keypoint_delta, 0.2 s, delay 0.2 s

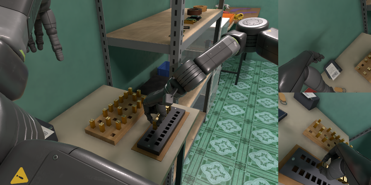R 35 448 546, 2 100 2, -85 0 52, 2, tips 16 34 124, 16 57 125, 7 45 63, -10 43 56, -22 42 51. L -227 150 463, 0 100 0, 73 0 -68, 96, tips 15 12 123, 21 -106 124, 4 -106 125, -13 -107 122, -28 -104 102. Base. Camera 1283, -2 51 86, 100 5 0

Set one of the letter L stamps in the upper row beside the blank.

R500507500497500503505500498t500501500i500499499m500500500r500500500l501500500 L500500500500501501500501501
